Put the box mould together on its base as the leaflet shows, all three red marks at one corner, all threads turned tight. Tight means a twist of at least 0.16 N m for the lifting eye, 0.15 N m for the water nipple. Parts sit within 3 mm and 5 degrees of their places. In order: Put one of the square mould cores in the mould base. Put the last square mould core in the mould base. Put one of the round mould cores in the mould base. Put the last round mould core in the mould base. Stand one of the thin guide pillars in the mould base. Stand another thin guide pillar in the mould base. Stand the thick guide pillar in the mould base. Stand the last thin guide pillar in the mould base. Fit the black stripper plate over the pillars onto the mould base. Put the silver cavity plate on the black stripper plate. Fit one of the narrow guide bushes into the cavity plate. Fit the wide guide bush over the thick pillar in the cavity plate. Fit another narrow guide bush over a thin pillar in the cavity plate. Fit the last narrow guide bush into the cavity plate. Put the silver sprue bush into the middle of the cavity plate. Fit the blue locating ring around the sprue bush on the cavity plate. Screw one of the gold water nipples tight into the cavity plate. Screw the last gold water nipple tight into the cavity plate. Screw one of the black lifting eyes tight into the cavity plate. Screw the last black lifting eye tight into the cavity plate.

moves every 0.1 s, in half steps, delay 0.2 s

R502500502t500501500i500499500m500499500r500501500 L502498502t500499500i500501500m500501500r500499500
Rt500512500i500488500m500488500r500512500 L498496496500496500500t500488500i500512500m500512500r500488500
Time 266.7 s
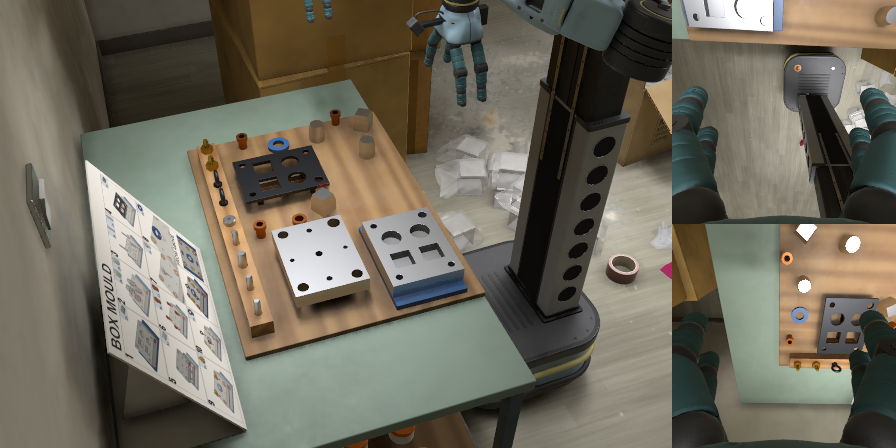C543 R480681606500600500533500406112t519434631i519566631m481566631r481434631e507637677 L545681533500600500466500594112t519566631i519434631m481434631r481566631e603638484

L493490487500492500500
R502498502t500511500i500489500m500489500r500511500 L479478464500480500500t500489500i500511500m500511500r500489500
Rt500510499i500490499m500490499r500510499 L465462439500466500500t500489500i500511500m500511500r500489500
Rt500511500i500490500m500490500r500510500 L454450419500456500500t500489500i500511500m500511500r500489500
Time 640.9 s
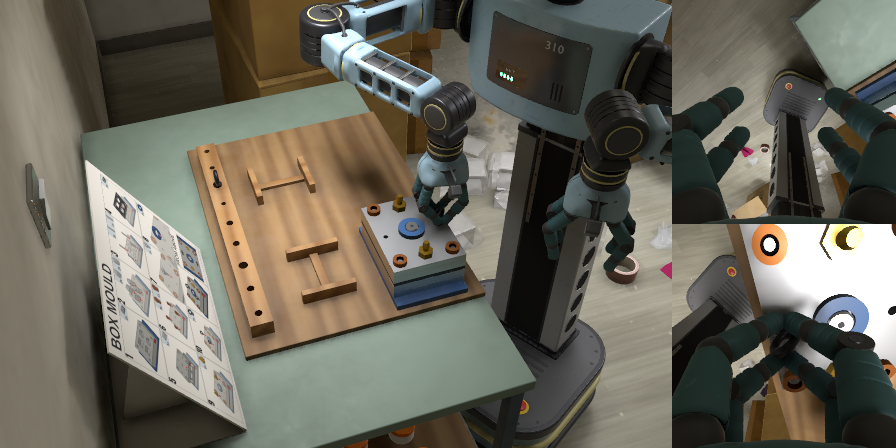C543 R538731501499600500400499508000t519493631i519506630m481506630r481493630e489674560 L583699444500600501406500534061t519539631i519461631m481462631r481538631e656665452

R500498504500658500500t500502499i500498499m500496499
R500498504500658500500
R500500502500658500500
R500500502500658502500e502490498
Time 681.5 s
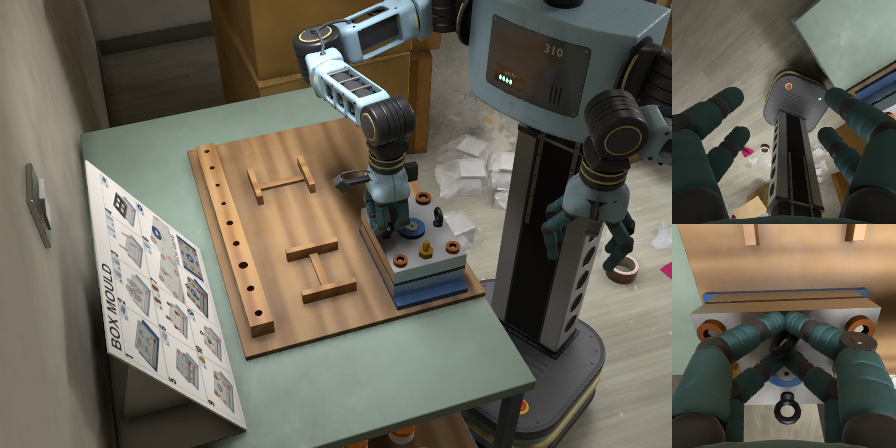C543 R514731493500600499494501600000t518494630i519507630m481506630r481494630e487687564 L583699445500600501406500534061t519539631i519461631m481462631r481538631e656667452

R500500502500658500500
R502500502500658500500m500497498
R502500504502658500500i500497499
R502500504502632500500
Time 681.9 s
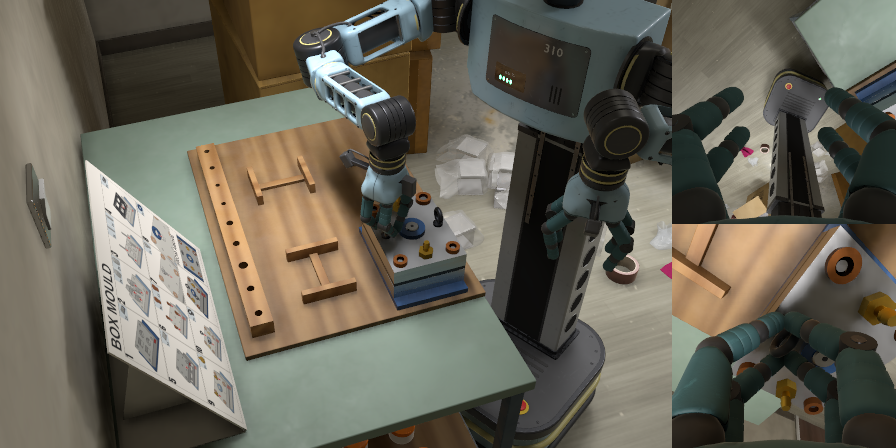C543 R514731493499600499574501568000t518494630i519507630m481507630r481494630e487689564 L583699445500600501406500534061t519539631i519461631m481462631r481538631e656667452

R500500502500586500500
Ri500498499
Rr500502499
hold
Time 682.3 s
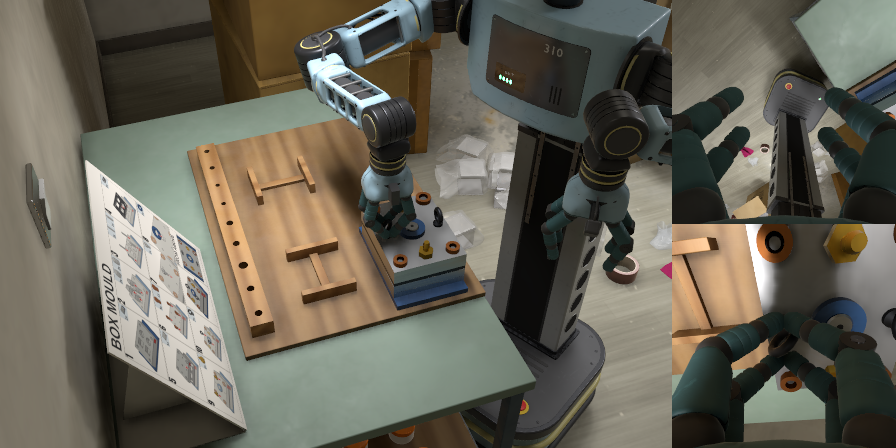C543 R514731493499600500599501516000t518494630i519507630m481507630r481494630e488690564 L583699445500600501406500534061t519539631i519461631m481462631r481538631e656667452

hold
R500496502500450500500
R500490502500402500500
R500480502500362500500
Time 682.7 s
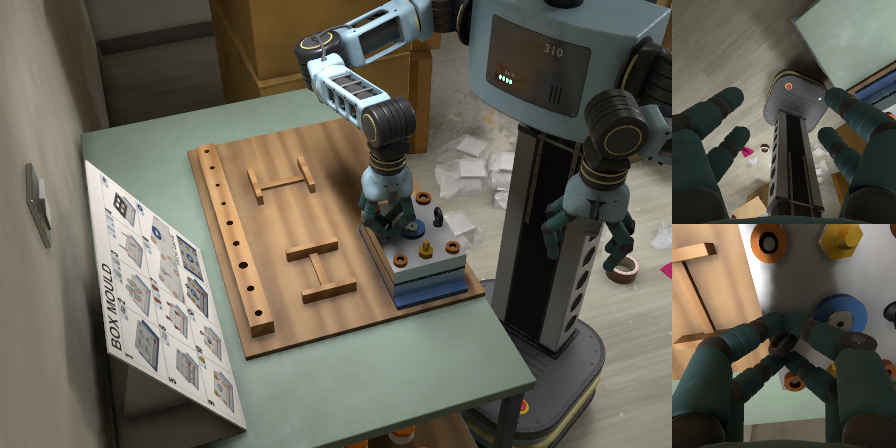C543 R514731493499600500598501519000t518494630i519507630m481507630r481493630e488690564 L583699445500600501406500534061t519539631i519461631m481462631r481538631e656667452

R500472504500348500500
R500474504500344500500
R500478504500342500500
R500488504500342500500
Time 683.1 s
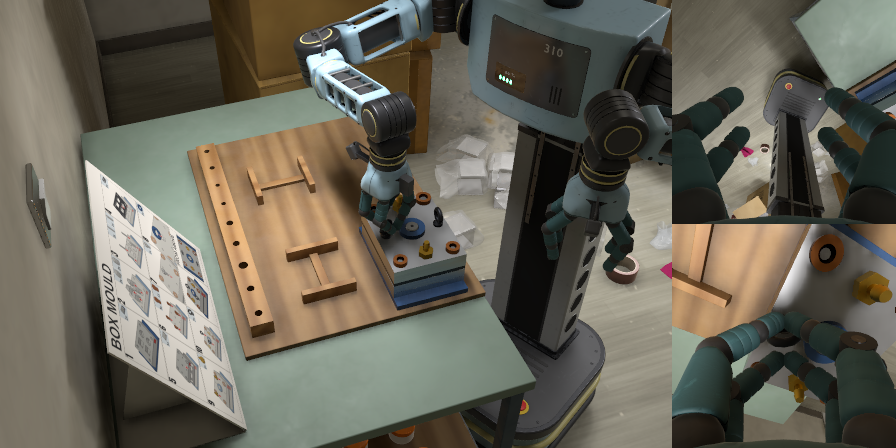C543 R514728493499600500555500584000t518494630i519507630m481507630r481493630e487687564 L583699445500600501406500534061t519539631i519461631m481462631r481538631e656667452

R500494502500342500500
R500498502500342500500m500496499
R500498502500342500500i500497499
R500498504500342498500r500503499
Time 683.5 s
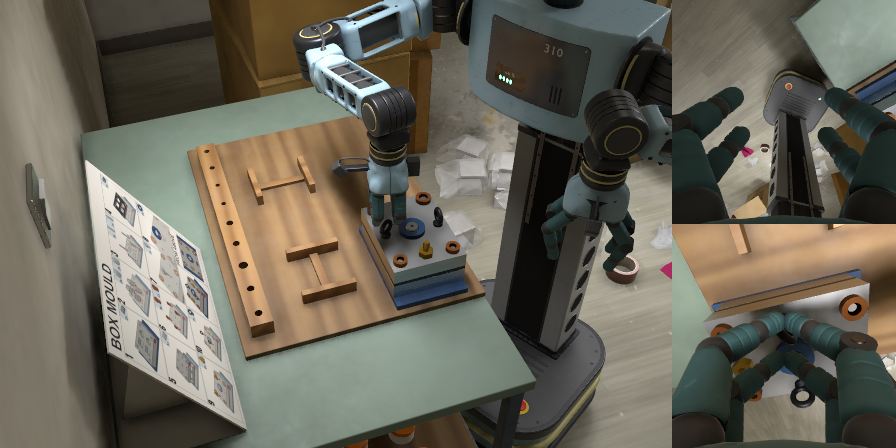C543 R514726493499600500470500596000t518494630i519507630m481507630r481493630e487685564 L583699445500600501406500534061t519539631i519461631m481462631r481538631e656667452

R500500504500340498500
R500504504500340498500t500503499
R500512504498342500500
R500522502498342500500
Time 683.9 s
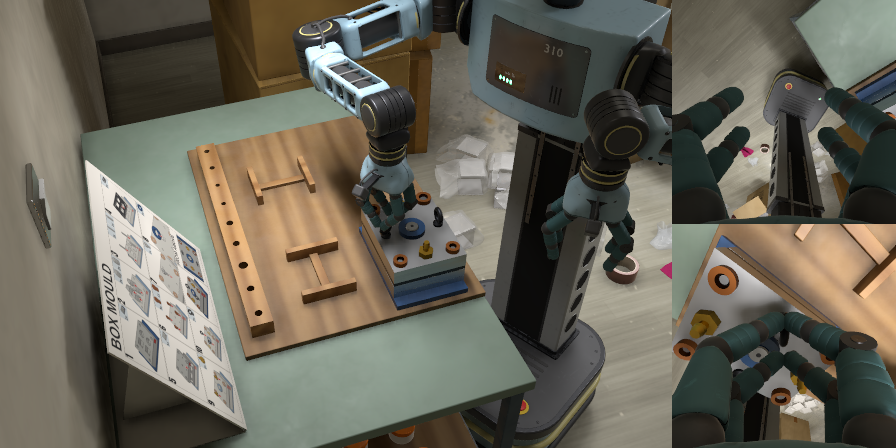C543 R514727493500600500407500537000t518494630i519507630m481506630r481493630e487684564 L583699445500600501406500534061t519539631i519461631m481462631r481538631e656667452

R500530502498358500500
R500524502500440500500
R500516504500534500500
R500506504500610500500
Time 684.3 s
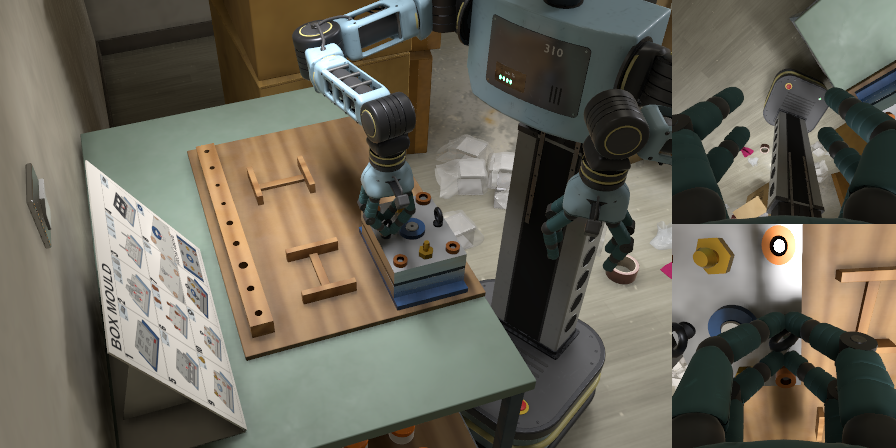C543 R514730493500600500407500464000t518494630i519507630m481506630r481493630e487685564 L583699445500600501406500534061t519539631i519461631m481462631r481538631e656667452

R500502504500644500500
R500500502500656500500
R500500502500658500500t500502499
R500500502500658500500
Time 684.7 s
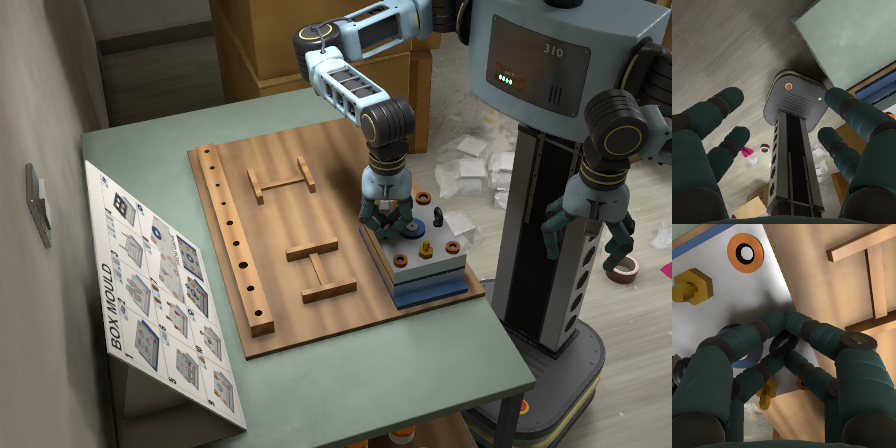C543 R514731493500600500404500530000t518494630i519507630m481506630r481493630e487686564 L583699445500600501406500534061t519539631i519461631m481462631r481538631e656667452

R500500504500658500500
R500500504500658500500
R500500504500658500500
R500500502500658502500
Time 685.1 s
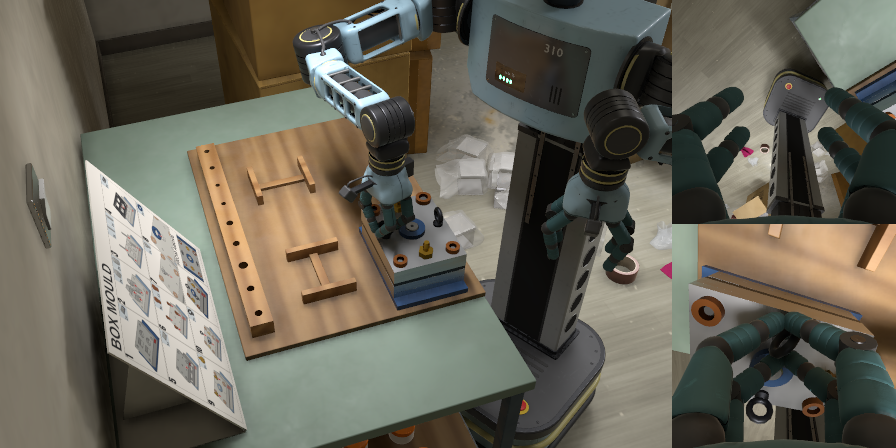C543 R514731493500600500462500593000t518494630i519507630m481506630r481493630e487688564 L583699445500600501406500534061t519539631i519461631m481462631r481538631e656667452

R500500502500658502500
R500500502500660500500i500498499
R500500504500660500500
R500500504500658500500
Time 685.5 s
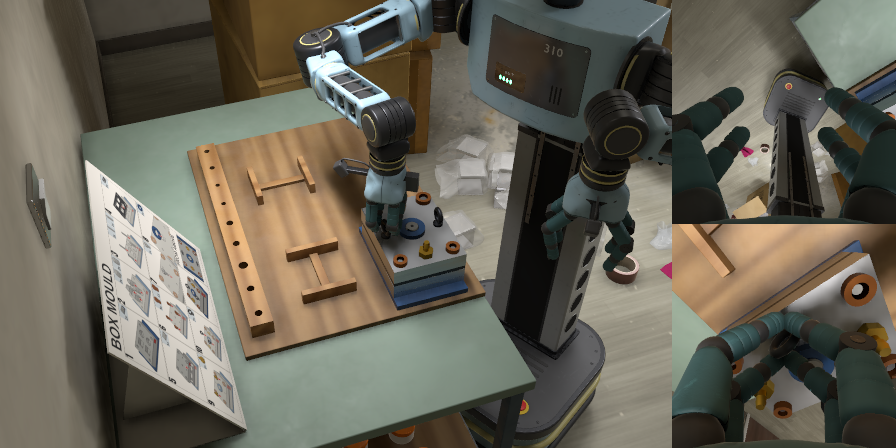C543 R514731493499600500548501588000t518494630i519507630m481506630r481493630e487689564 L583699445500600501406500534061t519539631i519461631m481462631r481538631e656667452

R502498502500642500500e502494496
R500494502500560500500
R500488502500466500500t500502499
R500480504500392500500
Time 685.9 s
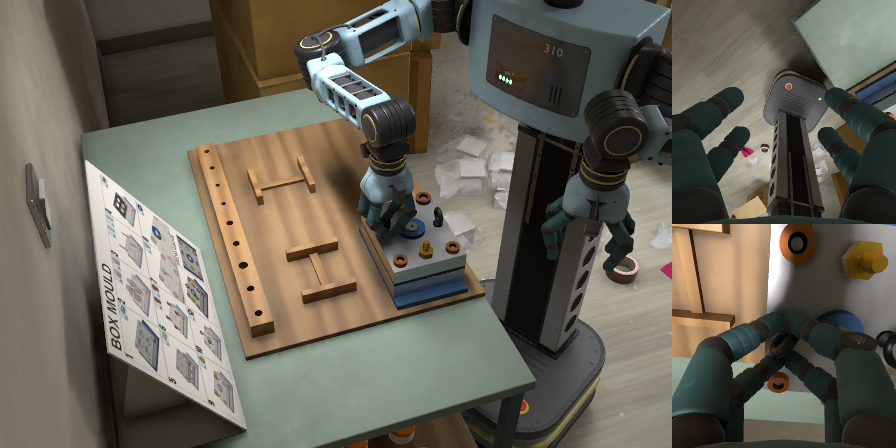C543 R514731493499600500595501531000t518494630i519507630m481506630r481493630e487689564 L583699445500600501406500534061t519539631i519461631m481462631r481538631e656666452

R500474504500356500500m500497498r500502498
R500474502500346500500
R500480502500342500500
R500488502500342500500m500497499r500503499
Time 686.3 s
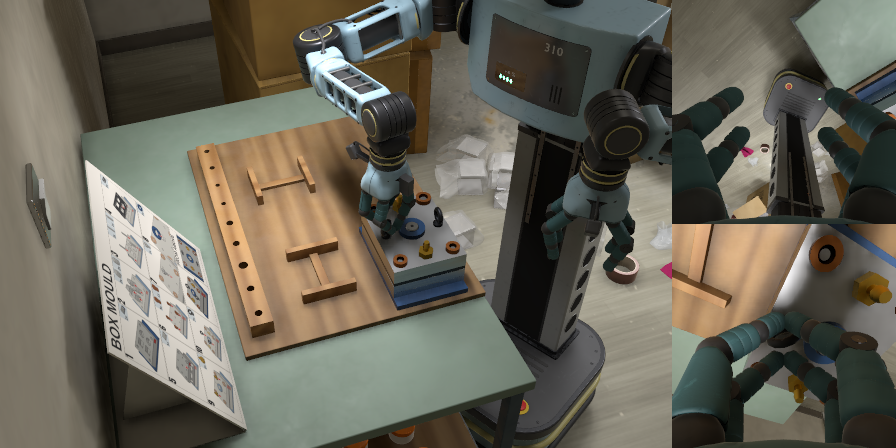C543 R514728493499600500555500583000t518494630i519507630m481506630r481493630e487686564 L583699445500600501406500534061t519539631i519461631m481462631r481538631e656666452

R500494504500342500500
R500496504500342500500
R500498504500340500500
R500498504498340498500
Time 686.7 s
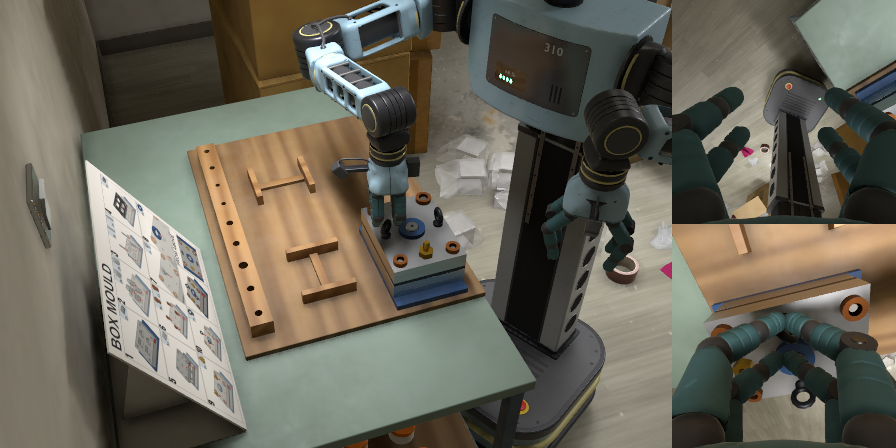C543 R514727493500600500471500596000t518494630i519507630m481506630r481493630e487684564 L583699445500600501406500534061t519539631i519461631m481462631r481538631e656666452

R500500502498342498500
R500504502498342498500
R500512502500342500500
R500522502500342500500
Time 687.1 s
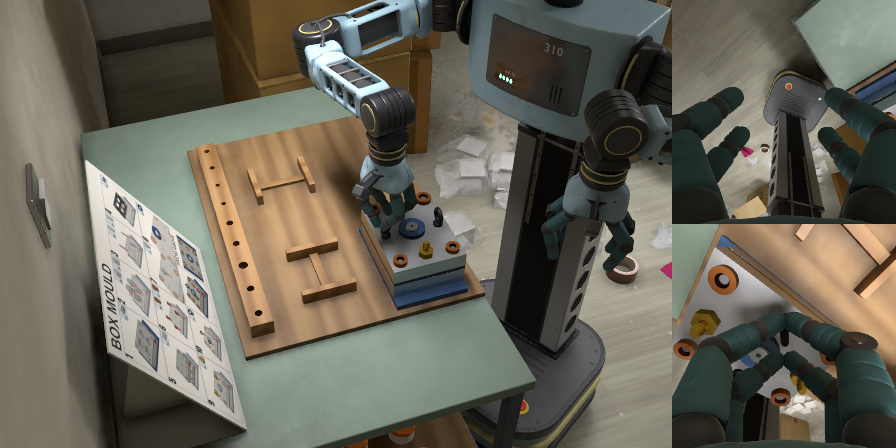C543 R514727493501600500407501537000t518494630i519507630m481506630r481493630e487683564 L583699445500600501406500534061t519539631i519461631m481462631r481538631e656666452

R500530504500350500500
R500526504500390500500
R500516504498438500500
hold
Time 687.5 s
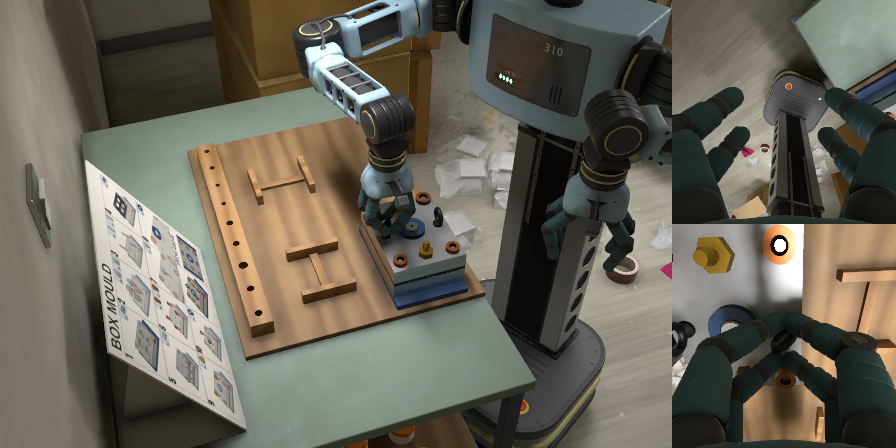C543 R514731493500600500409501458000t518494630i519507630m481506630r481493630e487684564 L583699445500600501406500534061t519539631i519461631m481462631r481538631e656666452

Ri500497499
hold
R500498502m500496499
R500498502500526500500
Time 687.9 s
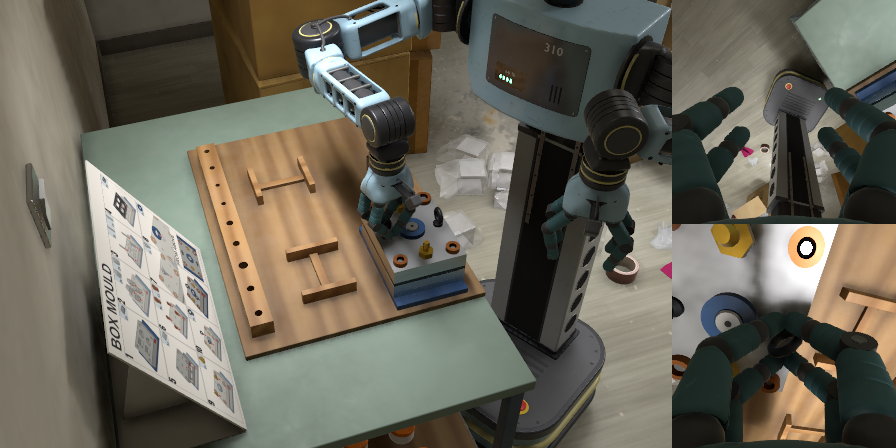C543 R514732493500600500415500448000t518494630i519507630m481506630r481493630e486685565 L583699445500600501406500534061t519539631i519461631m481462631r481538631e656666452

R500498502500574500500
R500498502500618500500r500504499
R500500504500644500500
R500500502500654500500r500503499
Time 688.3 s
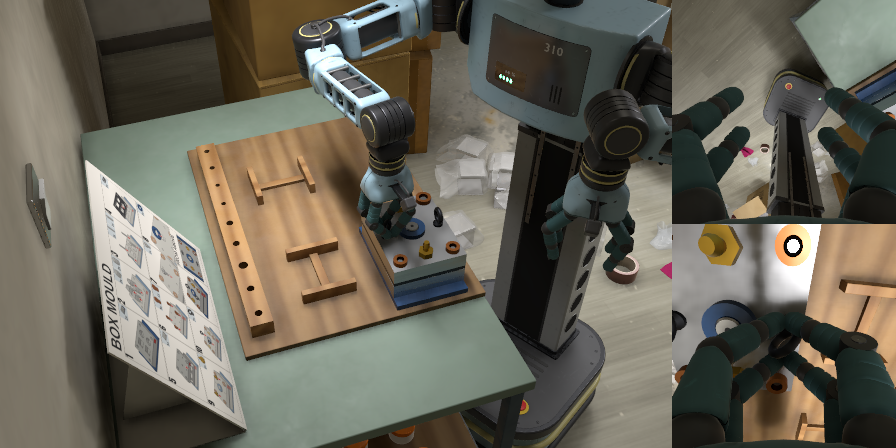C543 R514731493500600500403500477000t518494630i519507630m481506631r481493630e487685565 L583699445500600501406500534061t519539631i519461631m481462631r481538631e656666452

R500500502500658500500
R500500502500658500500
R500500504500658500500
R500500502500658500500m500497498
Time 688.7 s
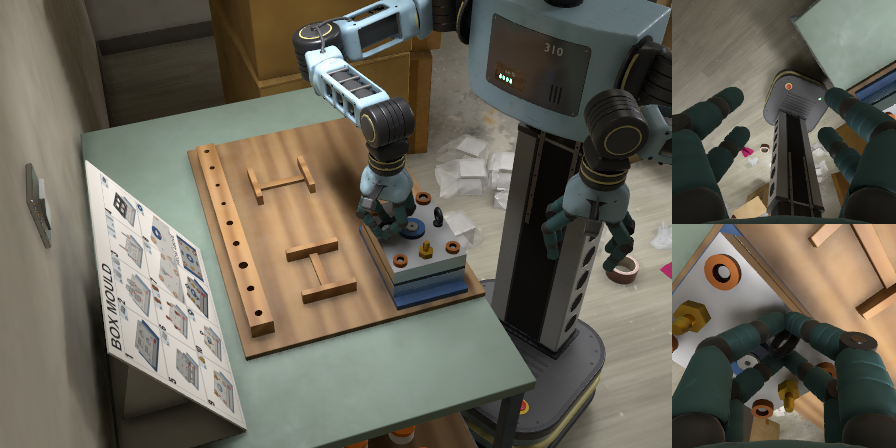C543 R514732493500600500419500559000t518494630i519507630m481506631r481493630e487686565 L583699445500600501406500534061t519539631i519461631m481462631r481538631e656666452

R500500502500658500500
R502500502500660500500
R500500504500660500500
R500500504500658500500
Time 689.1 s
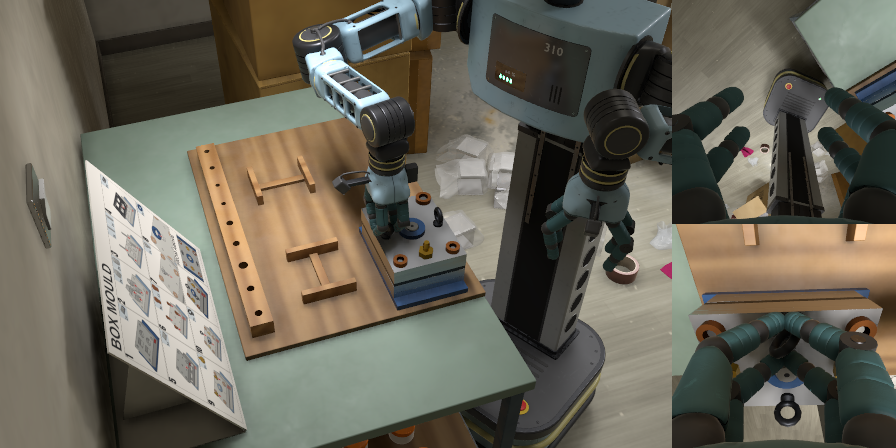C543 R514732493500600499494501600000t518494630i519507630m481507630r481493630e487687564 L583699445500600501406500534061t519539631i519461631m481462631r481538631e656666452

R500500502500658500500
R502500502502658500500
R502500502502660500500
R500496502500606500500
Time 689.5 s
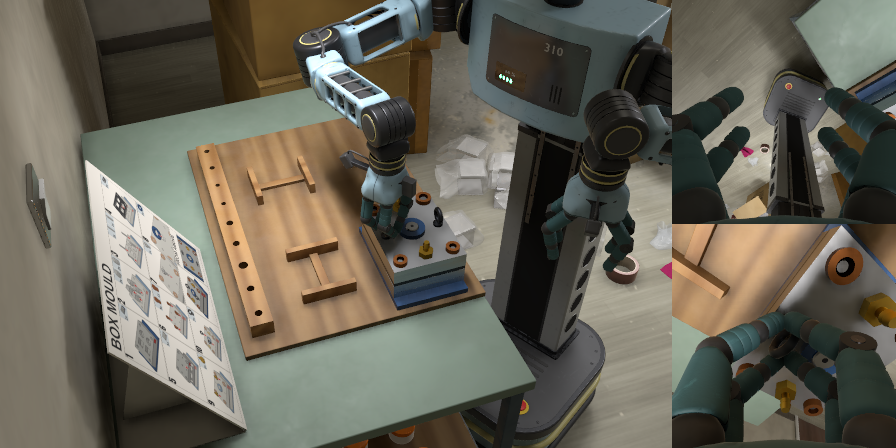C543 R514732493500600500574501568000t518494630i519507630m481507630r481493630e487689564 L583699445500600501406500534061t519539631i519461631m481462631r481538631e656666452

R500492502500512500500
R500484502500422500500
R500476504500370500500
R500472504500350500500
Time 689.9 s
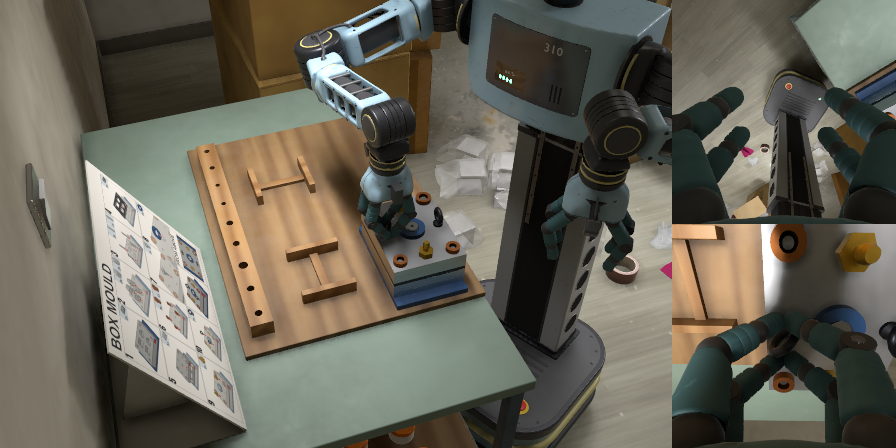C543 R514731493500600500589500545000t518494630i519507630m481507630r481493630e488689564 L583699445500600501406500534061t519539631i519461631m481462631r481538631e656666452

R500476504500344500500
R500484502498342500500
R500492502500342500500
R500496502500342500500
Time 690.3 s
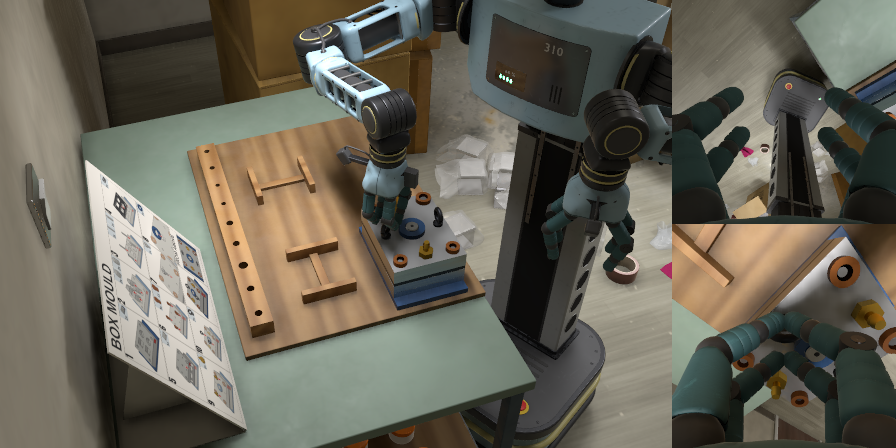C543 R514727493500600500525500597000t518494630i519507630m481506630r481493630e487686564 L583699445500600501406500534061t519539631i519461631m481462631r481538631e656666452

R500498504500342500500
R500498504500342500500
R500498504500340498500
R500502504500340498500
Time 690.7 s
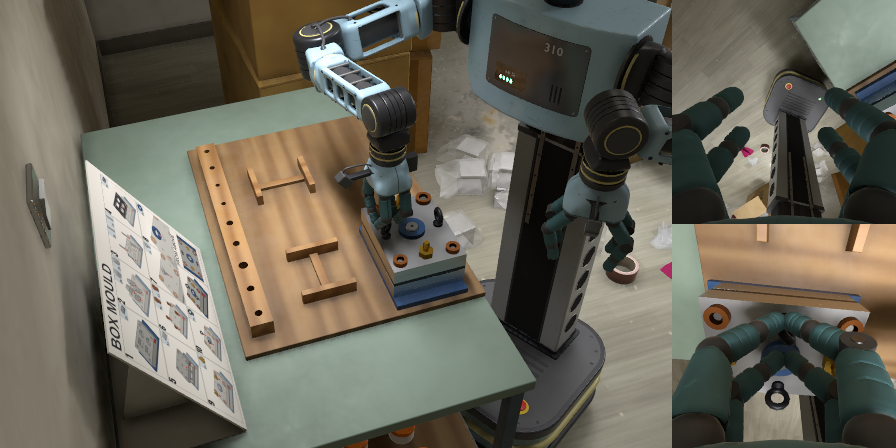C543 R514727493500600500441500581000t518494630i519507630m481506630r481493630e487684564 L583699445500600501406500534061t519539631i519461631m481462631r481538631e656666452

R500508502498342498500
R500518502498342500500
R500528502498342500500
R500528504500394500500
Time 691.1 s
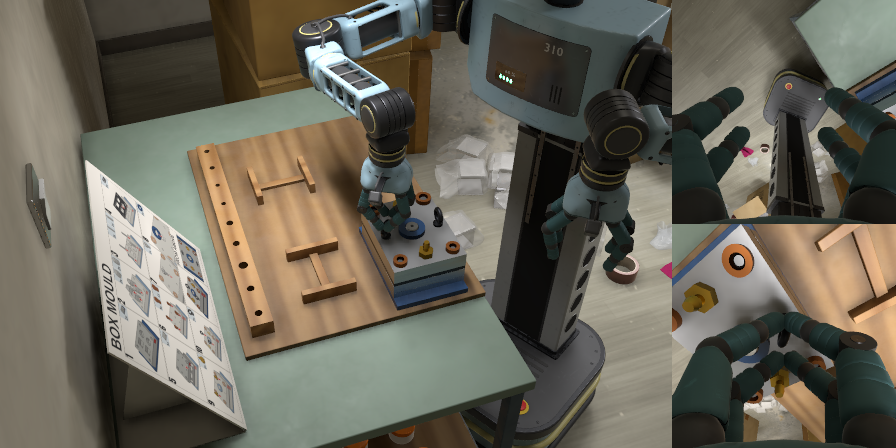C543 R514728493501600500400501505000t518494630i519507630m481506630r481493630e487684564 L583699445500600501406500534061t519539631i519461631m481462631r481538631e656666452

R500520504500488500500
R500510502500578500500
R500502502500630500500
R500500502500652500500
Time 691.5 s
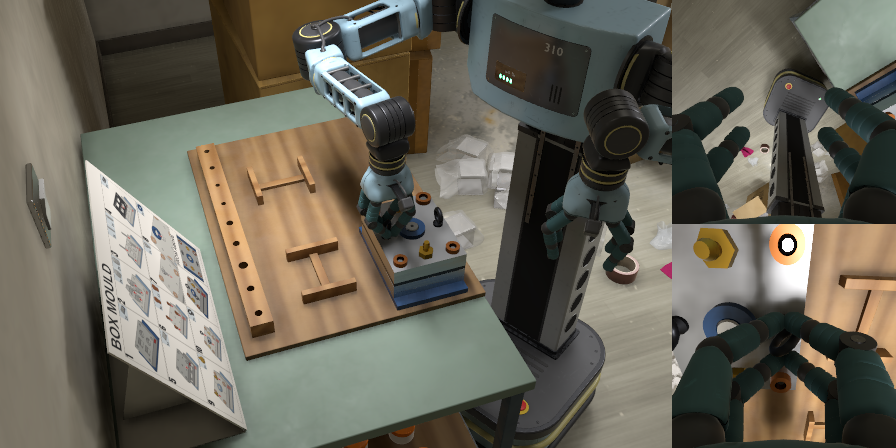C543 R514731493500600500402500478000t518494630i519507630m481507630r481493630e487685564 L583699445500600501406500534061t519539631i519461631m481462631r481538631e656666452

R500500502500656500500
R500500504500658500500
R500500504500658500500
R500502504500658500500
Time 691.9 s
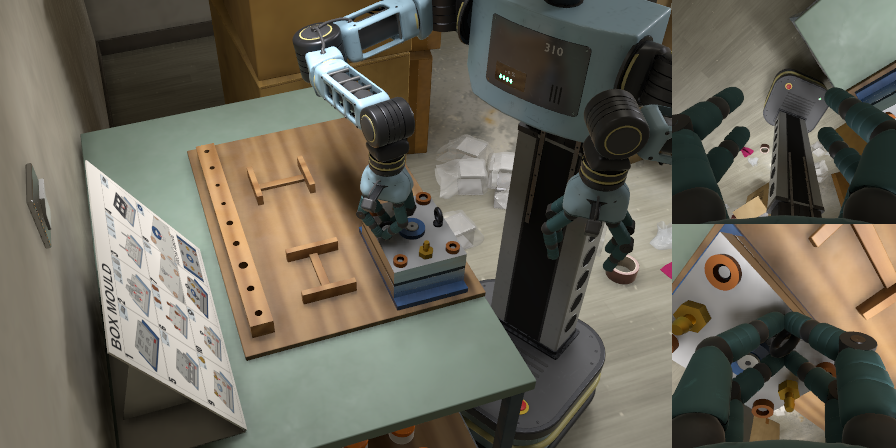C543 R514731493500600500419500559000t518494630i519507630m481507630r481494630e487686564 L583699445500600501406500534061t519539631i519461631m481462631r481538631e656666452

R500502504500658502500i500498499
R500500504500660502500
R500500502500660502500
R500500502500660500500
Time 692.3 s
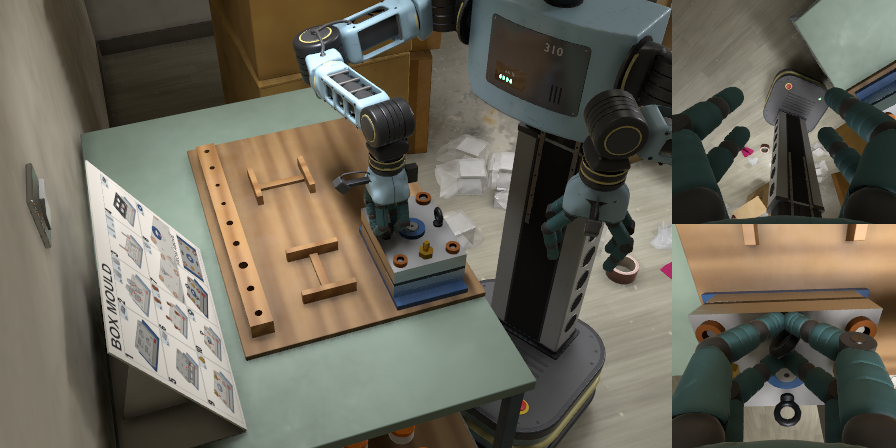C543 R514732493500600500494500600000t518494630i519507630m481507630r481493630e487688564 L583699445500600501406500534061t519539631i519461631m481462631r481538631e656666452

R500500502500658500500
R500500504500658500500
R502500502500658500500
R502500502500632500500
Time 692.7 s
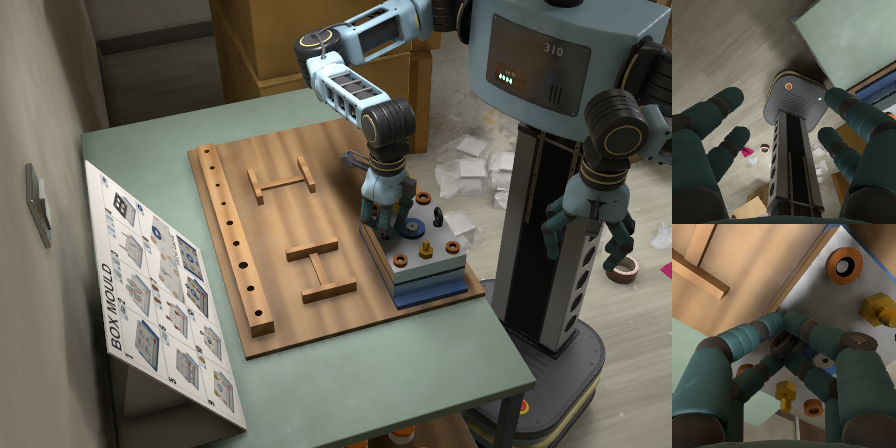C543 R514732493499600500574500567000t518494630i519507630m481507630r481493630e488689564 L583699445500600501406500534061t519539631i519461631m481462631r481538631e656666452

R500500502500586500500
hold
hold
hold
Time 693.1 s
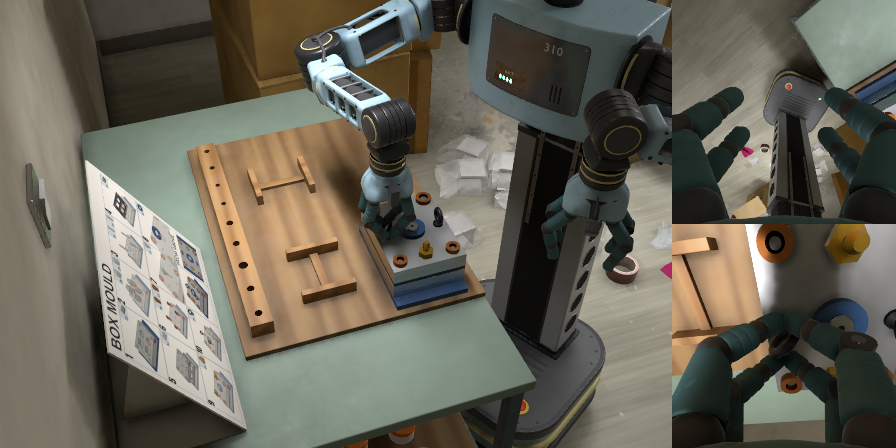C543 R514732493499600500599501516000t518494630i519507630m481507630r481493630e488691564 L583699445500600501406500534061t519539631i519461631m481462631r481538631e656666452

hold
R500494504500450500500
R500488504500402500500
R500480502500362500500
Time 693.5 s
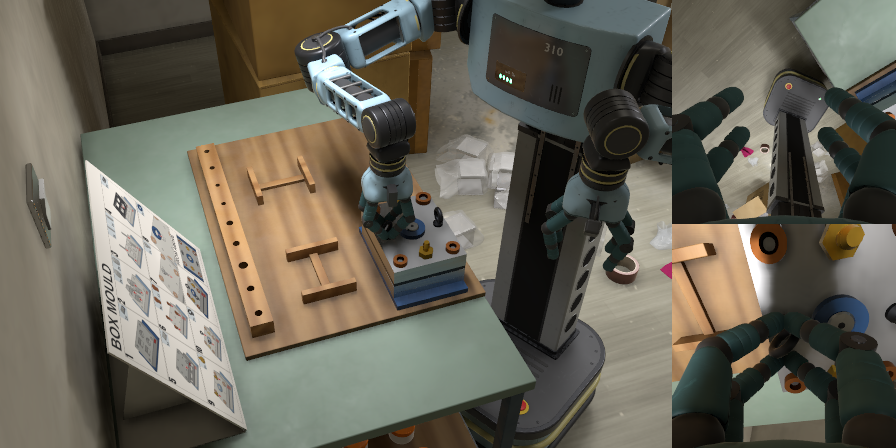C543 R514732493499600501598500519000t518494630i519507630m481507630r481493630e488690564 L583699445500600501406500534061t519539631i519461631m481462631r481538631e656666452

R500474502500348500500
R500474502498344500500
R500480504500342498500
R500486504500342500500
